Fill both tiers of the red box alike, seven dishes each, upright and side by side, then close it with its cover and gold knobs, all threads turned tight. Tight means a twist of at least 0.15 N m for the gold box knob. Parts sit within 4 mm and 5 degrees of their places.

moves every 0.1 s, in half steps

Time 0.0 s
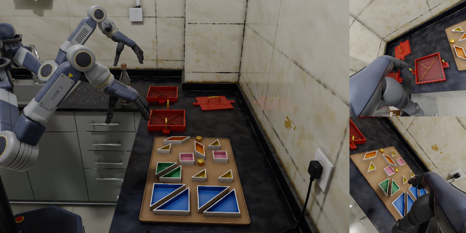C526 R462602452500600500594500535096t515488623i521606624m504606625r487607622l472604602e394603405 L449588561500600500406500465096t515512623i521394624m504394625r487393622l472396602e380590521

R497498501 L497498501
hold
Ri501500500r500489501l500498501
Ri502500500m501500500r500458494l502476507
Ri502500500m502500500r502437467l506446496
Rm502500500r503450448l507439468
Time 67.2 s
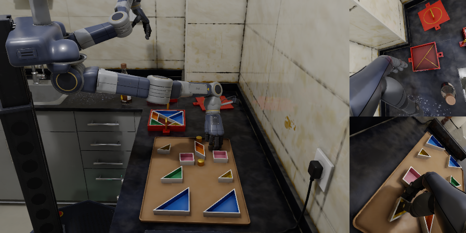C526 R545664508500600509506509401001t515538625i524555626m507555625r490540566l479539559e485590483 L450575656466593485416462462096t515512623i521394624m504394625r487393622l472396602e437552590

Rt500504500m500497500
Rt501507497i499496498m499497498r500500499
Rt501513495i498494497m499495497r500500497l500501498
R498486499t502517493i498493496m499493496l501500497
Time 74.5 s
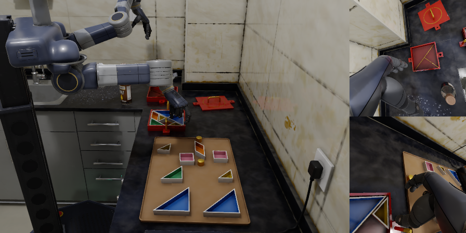C526 R507650543496600500585503447065t515507625i524587625m506587625r490540566l479539560e486576486 L450575656466593484416462462096t515512623i521394624m504394625r487393622l472396602e437552591

R568498407499474497500e503482393
R568500407501474498500e494482399
R568500407501476498500e487480403
R567498409501476498500e480486404
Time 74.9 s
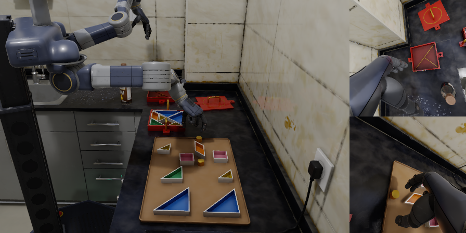C526 R522651523497600499593502464066t515506625i524587625m506587625r490540566l479539560e484571463 L450575656466593484416462462096t515512623i521394624m504394625r487393622l472396602e437552590

R569498409501474496500e474490409
R568498407501474496500e470490416
R567498409501474498500e468496426
R564502412501476498500e469502437
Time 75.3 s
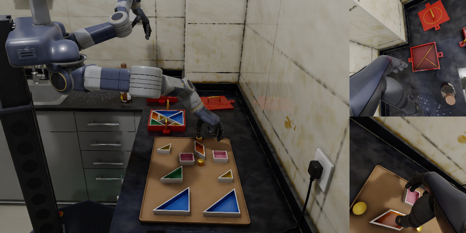C526 R538650503499600499599501484066t515506625i524587625m506587625r490540566l479539560e478569444 L450575656466593485416462462096t515512623i521394624m504394625r487393622l472396602e437552590

R559504419501478498500e472502451
R544508439501482498500
R528510461501488498500
R510508482501494498500
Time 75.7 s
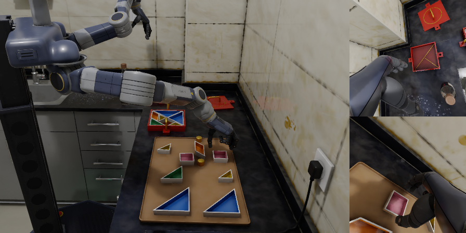C526 R547653491499600500600501495066t515506625i524587625m506587625r490540566l479539560e473571436 L450575656466593485416462462096t515512623i521394624m504394625r487393622l472396602e437552591

hold
hold
hold
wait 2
R497498503
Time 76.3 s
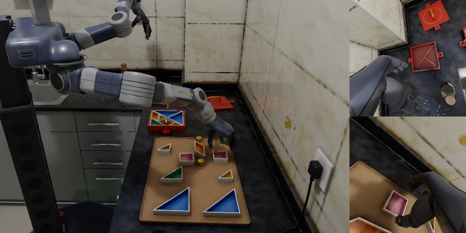C526 R547653491500600500600500496066t515506625i524587625m506587625r490540566l479539560e473571435 L450575656466593485416462462096t515512623i521394624m504394625r487393622l472396602e437552591

hold
hold
hold
R498516499
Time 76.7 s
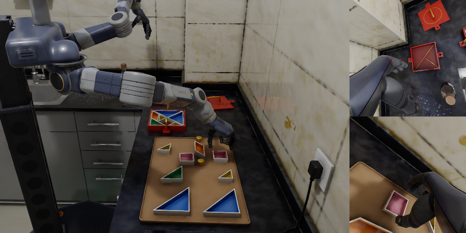C526 R547653491500600500600500496066t515506625i524587625m506587625r490540566l479539560e473571435 L450575656466593485416462462096t515512623i521394624m504394625r487393622l472396602e437552590

R498532499
R498538499
R499532502e506518508
R497524501e509512511
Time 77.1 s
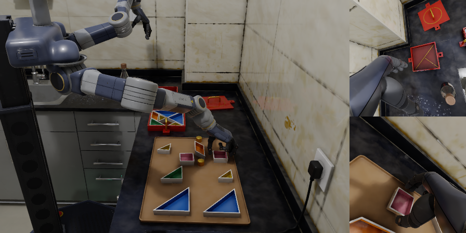C526 R547661491500600500600500496066t515506625i524587625m506587625r490540566l479539560e474576436 L450575656466593485416462462096t515512623i521394624m504394625r487393622l472396602e437552591

R497516501
R497508501
hold
hold
Rt500504500i500496500m500496500
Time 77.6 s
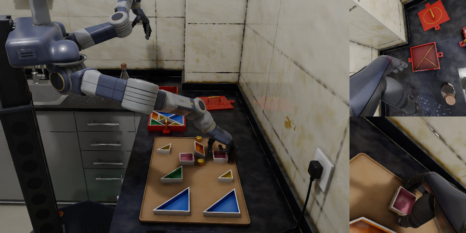C526 R547663491500600500600500496066t515506625i524587625m506587625r490540566l479539560e474577437 L450575656466593485416462462096t515512623i521394624m504394625r487393622l472396602e437552590

Ri500495500m500495500
Rt500504500i500495500m500495500
Rt500504500i500495500m500495500
Ri500495500m500495500
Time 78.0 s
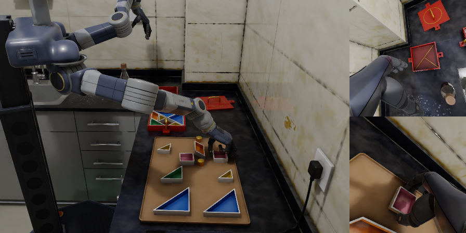C526 R547663491500600500600500496055t515511625i524581625m506581625r490540566l479539560e474577437 L450575656466593485416462462096t515512623i521394624m504394625r487393622l472396602e437552590

Rt500504500i500495500m500495500
Rt500502500i500499500m500499500
Rt500507499i500498499m500498499r500500499l500501498
Rt501512499i499496500m500496499r500500497l501500497
Rl501500497
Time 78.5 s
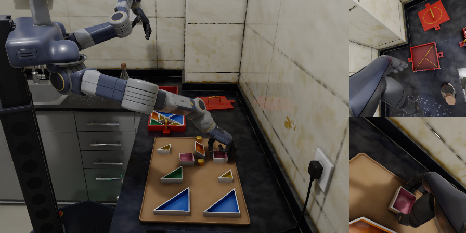C526 R547663491500600500600500496053t515512624i524580625m506580625r490540565l479539558e474577437 L450575656466593485416462462096t515512623i521394624m504394625r487393622l472396602e437552590

Rt501512499i499493500m500493499r500500497l501500497
Rr500500497
R498496499i500493499r500500497l500500498
R498478499t500512499r500500497l500500498
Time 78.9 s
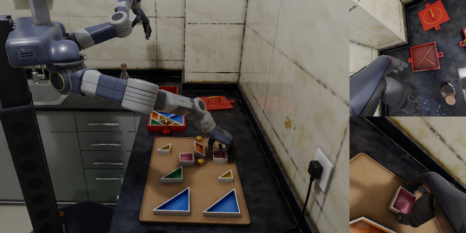C526 R547663491500600500600500496052t515512624i523579626m507579625r490540561l479539555e474577437 L450575656466593485416462462096t515512623i521394624m504394625r487393622l472396602e437552590

R496458505500498500500
R493448532500492500500r500501497l500501498
R490450562500484500500e514472526
R484464592500478500500e522478541
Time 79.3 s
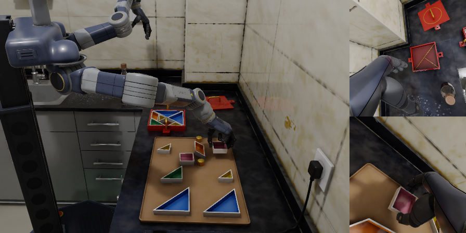C526 R546653498500600500600500502052t515512624i524579625m507579625r491541558l479540553e475572438 L450575656466593485416462462096t515512623i521394624m504394625r487393622l472396602e437552590

R478482607500474500500r499501499l500501499e527494551
R473492611500474500500e526504553
R467496609500474500500e526510555
R458498604500474500500r500501499l500501499e522508554
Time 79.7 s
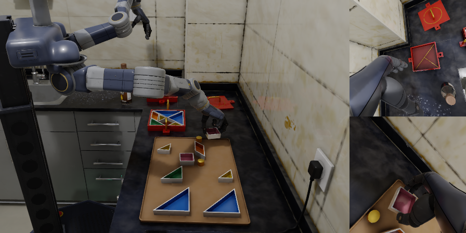C526 R541651521500600499598500521052t515512624i524579625m507579625r490541557l478541552e481571450 L450575656466593485416462462096t515512623i521394624m504394625r487393622l472396602e437552591

R449498601502474501500e519506555
R436498594502474501500e515506549
R426496587500474500500e511502542
R415498575501474498500e509500537
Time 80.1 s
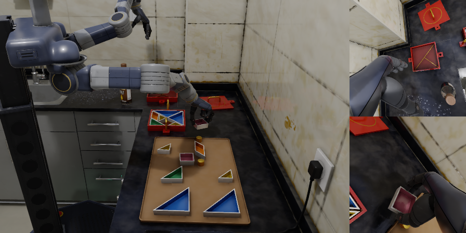C526 R528651542500600499592501540052t515512624i524579625m507579625r490542556l478542551e484572460 L450575656466593485416462462096t515512623i521394624m504394625r487393622l472396602e437552591

R408498566501474498500
R402500558500474500500
R398500552501474503500e505502529
R399502544502474501500
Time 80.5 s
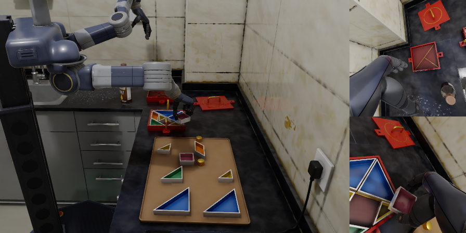C526 R507651556500600500582500558052t515512624i524579625m507579625r490542556l478542551e485572466 L450575656466593485416462462096t515512623i521394624m504394625r487393622l472396602e437552591

R407504536500476500500
R428510526500482500500
R452512517500488500500
R477508507
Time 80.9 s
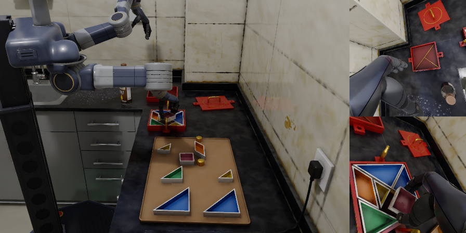C526 R491653562501600500573500569052t515512624i524579625m507579625r490542556l478542551e486575471 L450575656466593485416462462096t515512623i521394624m504394625r487393622l472396602e437552591

hold
hold
hold
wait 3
R499498497
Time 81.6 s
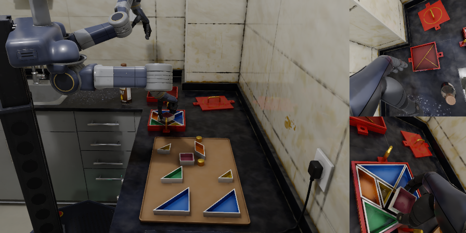C526 R491653563500600500573500569052t515512624i524579625m507579625r490542556l478542551e486575471 L450575656466593485416462462096t515512623i521394624m504394625r487393622l472396602e437552591

Rt502512499r500501500e500492500
hold
hold
R500502500
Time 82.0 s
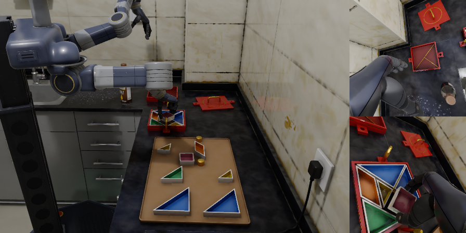C526 R491653562500600500573500569052t516512625i524579625m507579625r490543556l478542551e486574471 L450575656466593485416462462096t515512623i521394624m504394625r487393622l472396602e436552591

R500510500499498497500
R498514499
R498516499
R498516499
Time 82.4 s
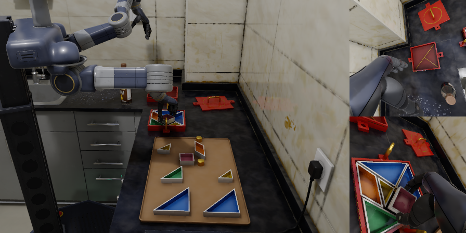C526 R491657563501600499572500569052t516512625i524579625m507579625r490543556l478542551e486576472 L450575656466593485416462462096t515512623i521394624m504394625r487393622l472396602e436552591

R498516499t500513499
R499512497
R499508497
R499506497
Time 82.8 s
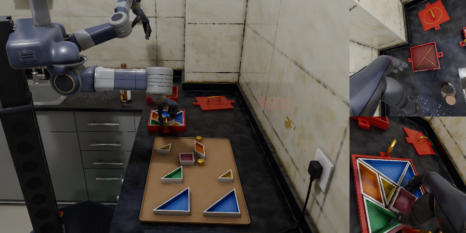C526 R491660562501600499572500569052t516512625i524579625m507579625r490543556l478542551e486579472 L450575656466593485416462462096t515512623i521394624m504394625r487393622l472396602e436552591

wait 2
R498502499t500509499i500496500m500496499
Rt500503500i500498500m500498500
Rt500499500i500501500m500501500
Rt500498500i500502500m500502500
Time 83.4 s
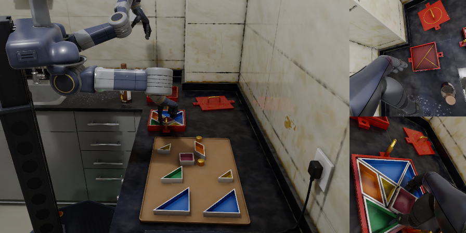C526 R491660562501600500572499569054t516510625i524579625m507579625r490543556l478542551e486579472 L450575656466593485416462462096t515512623i521394624m504394625r487393622l472396602e436552591

Rt500497500i500504500m500504500
Rt500497500i500505500m500505500
Rt500497500i500506500m500506500
Rt500499500i500503500
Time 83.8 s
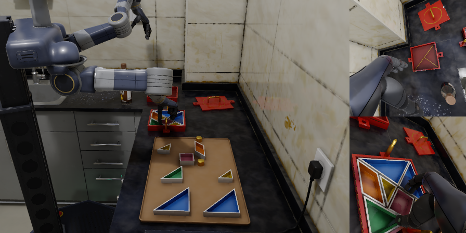C526 R491660563501600500572499569062t516506625i524585625m507583625r490543556l478542551e486579472 L450575656466593485416462462096t515512623i521394624m504394625r487393622l472396602e436552591

R498498499i500501500m500505501
R498490499t500501500i500501500r500499502l500499502
R498480499m500501500r500497504l500499503e500480500
R499474497m500499500r500498506l501498506
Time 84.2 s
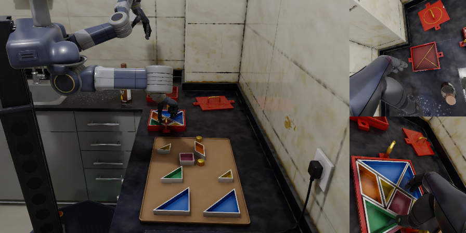C526 R491657563501600499572500569064t516507625i524586625m507587626r490541559l478541553e486577472 L450575656466593485416462462096t515512623i521394624m504394625r487393622l472396602e436552591

R496472499r500499503l500499504
R498476499r500500502l500500503
R498484499t500501500r500500502l500500502
R499492497
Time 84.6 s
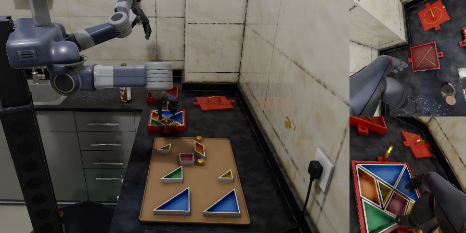C526 R491653563501600499572500569063t516508625i524586625m507586626r490540563l478540558e486574471 L450575656466593485416462462096t515512623i521394624m504394625r487393622l472396602e436552591

Rr500500502
R498498499r500500502l501500501
Rr500500502
Rr500500502l500499501
Rl500499501 Lr500502500
Li501500500m501500500r500520501l501508504
Li502500500r501552487l503537506
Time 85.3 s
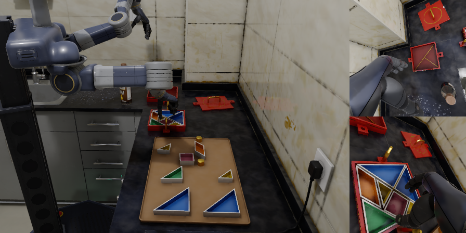C526 R491653563501600499572500569062t516508625i524586625m507586626r490540566l479539560e486574471 L450575656466593485416462462096t515512623i521394624m504394625r488399622l472397603e436552591

Li502500500m502500500r502562457l507561486
Lr502541447l506553460
Ll504526456
Lr501501488l500503474
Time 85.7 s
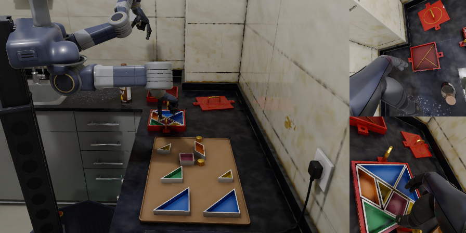C526 R491653563501600499572500569062t516508625i524586625m507586626r490540566l479539560e486574471 L450575656466593485416462462096t515512623i523394624m506394625r490460571l479462571e436552591

Lr500500498l500500492
R501496498499500502500 L498500499500498500500t500496501i501507501m500504500r500500497l501499495
R503480497493500508500 L498510499500488500500t500488501i501515501m500512500
R507460492484500516500 L499524502500476500500i500514501m500512500
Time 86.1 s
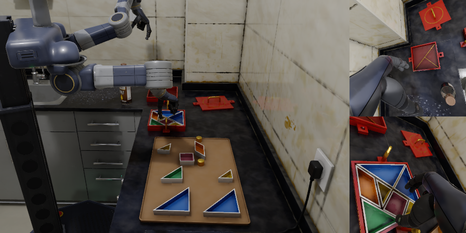C526 R491651562498600497572503569062t516508625i524586625m507586626r490540566l479539560e486572472 L450576656466593483417462459091t515507624i524403626m506399625r490460567l479461560e437553590

R517442474475500525500 L503542503500460500500t500487500i500511500m500512500l500500499
R529436459470500532500 L506556506500446500500t500488500i500511500m500512500
R527448458473500529500 L506564506500436500500t500487500i500511500m500512500
R518466466480500523500 L504566506500434500500t500487500i500511500m500512500e513548479
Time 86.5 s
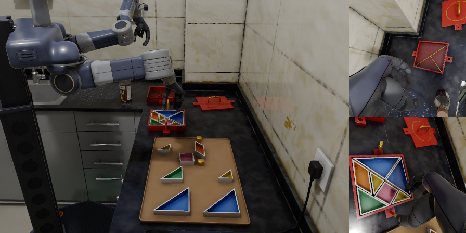C526 R496639555478595478569531566062t516508625i524586625m507586626r490540566l479539560e485564471 L452587657475593471439462431059t515491624i524418626m506415625r490460566l479461560e440562587

R509484480489500513500e499494504 L504568506502434501500t500489500i500512500m500512500e512546479
R503494492 L504566506502434501500t500490500i500513500m500512500
L502566505500434500500t500491500i500512500m500512500
L503568503500434500500t500491500i500506500m500507500
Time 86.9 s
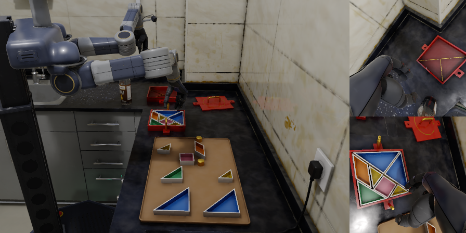C526 R497637552473593474567538564062t516508625i524586625m507586626r490540566l479539560e484563471 L453602658492593463480462410031t515478624i524434626m506430625r490460566l479461560e442573583

L505568504500434500500t500492500i500503500m500505500
L505566504500432500500t500497500m500504500e501540492
L505566504500432500500t500501500i500501500m500501500e499536496
L503568503500434500500t500496499i499503499m500503499r500499499l500500499e498538495
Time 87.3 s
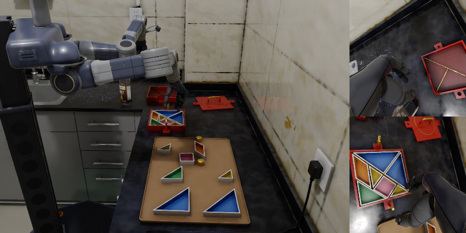C526 R497637552473593474567538564062t516508625i524586625m507586626r490540566l479539560e484563471 L456617659511592463527462411021t515472624i524436626m506436625r490460566l479461560e442582581

L504568501500434500500t500497500i500500499m500501500r500499500l501500500e496538499
L504566501500432500500t500497499i500502499m500502499e495534502
L504568501500432500500t500494498i500503499m500503499r500500498l500500498e495530509
L504568501500434500500t500501500i500499500m500499500r500501500l499500500e494526511
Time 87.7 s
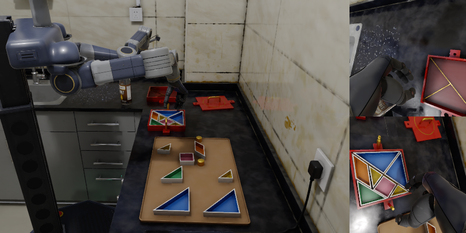C526 R497637552473593474567538564062t516508625i524586625m507586626r490540566l479539560e484563471 L458633660527592473566462436014t515468623i524439625m506438624r490459566l479461559e442590582

L504566499500434500500t500502501i500498501m500499501l500500501e494524513
L504566499501434498500r500500501e494522517
L504564501501436498500e493520521
L503558499500440500500e493516521
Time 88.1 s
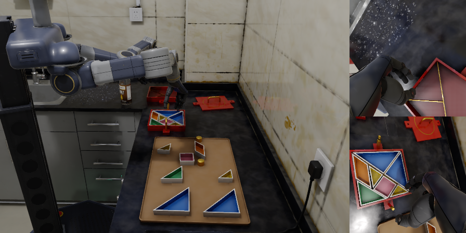C526 R497637552473593474567538564062t516508625i524586625m507586626r490540566l479539560e484563471 L459648661537592489589462475018t515470624i524437626m506437625r490460566l479461560e440595584

L501544498500454500500e494510517
L498530499500468500500
L498512499500484500500
L499502497
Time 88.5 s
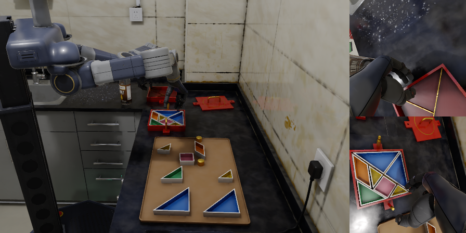C526 R497637552473593474567538564062t516508625i524586625m507586626r490540566l479539560e484563471 L460655662538593499593462498018t515470624i524437626m506437625r490460566l479461560e439597587

hold
hold
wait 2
L497498501
hold
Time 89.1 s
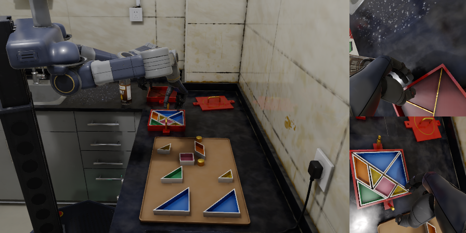C526 R497637552473593474567538564062t516508625i524586625m507586626r490540566l479539560e484563471 L460655662538592499592462498018t515470624i524437626m506437625r490460566l479461560e439597587

hold
hold
L498516499
L498534499
L496538499
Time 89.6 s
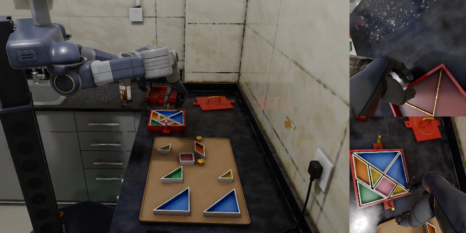C526 R497637552473593474567538564062t516508625i524586625m507586626r490540566l479539560e484563471 L460659662538593499592462498018t515470624i524437626m506437625r490460566l479461560e439598587

L498532499503500499500
L498524499
L499518497
hold
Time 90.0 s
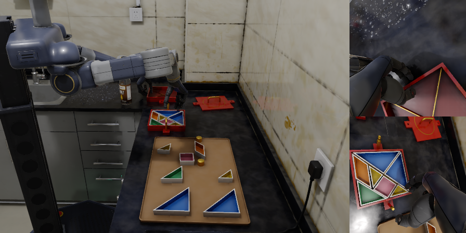C526 R497637552473593474567538564062t516508625i524586625m507586626r490540566l479539560e484563471 L460665662538592500592462498018t515470624i524437626m506437625r490460566l479461560e438601587

hold
hold
Lt500495500i500505500m500505500
hold
Lt500495500i500506500m500505500
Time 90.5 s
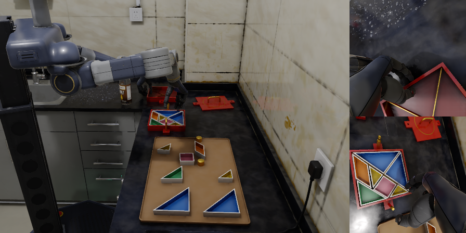C526 R497637552473593474567538564062t516508625i524586625m507586626r490540566l479539560e484563471 L460665662538592500592462498011t515466624i524441626m506441626r490460566l479461560e438602587

Lt500496500i500506500m500505500
Lt500496500i500506500m500506500
Lt499500500i500502499m500501499
Lt500492497i499504498m500503498r500500499l500500499
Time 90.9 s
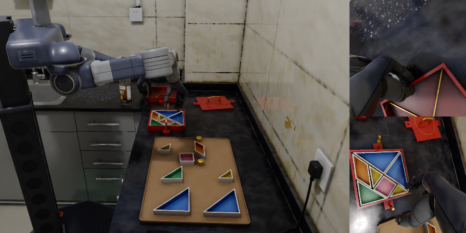C526 R497637552473593474567538564062t516508625i524586625m507586626r490540566l479539560e484563471 L460665662538592500592462498006t515465625i524444626m506444626r490460566l479461560e438602587

Lt502483494i498507497m500506496r500500497l500500497
Lt502479492i498510496m499509496l501500497
Lt502481493r500500497
Lt502481493i498510496m499509496r500500497l501499498
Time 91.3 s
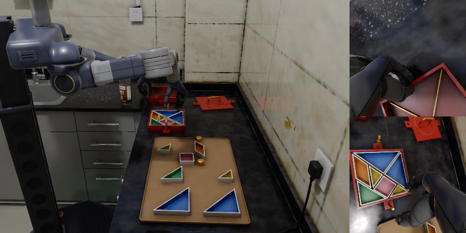C526 R497637552473593474567538564062t516508625i524586625m507586626r490540566l479539560e484563471 L460665662538592500592462498003t515463624i524445625m506445625r490460563l479461557e438602587

Ll501500498
Lt502480492r500500497l500500498
Lr500500497l500500498
R499488497500502500500 L498490499
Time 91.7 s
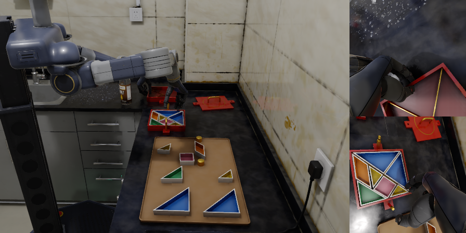C526 R497637552473593474567538564062t516508625i524586625m507586626r490540566l479539560e484563471 L460665662538593500592462498003t515463624i524445625m506445625r490460560l479460554e438602587

R500472494500506500500 L498474499r500499498l500499498
R505452480500512500500 L498456499501502498500
R512432464500518500500 L499442497501508498500e510472497
R521422450500522500500e485472457 L501440496499518497500r500499499l500499499e509470499
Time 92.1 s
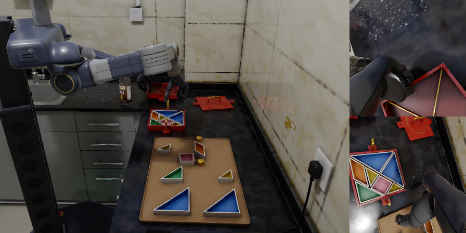C526 R498628548471593476572538558062t516508625i524586625m507586626r490540566l479539560e483558467 L460657662538593499592462495003t515463624i524445625m506445625r490459558l479459552e439598586

R525420439500524500500e490498448 L504448495499528497500e508478496
R527424433500524500500e495524447 L508458494500532500500e504486493
R529430434500524500500e498534457 L515460493500532500500r499499499l500499499e504486493
R526442443499520502500e498526470 L518464489501534498500e505488491
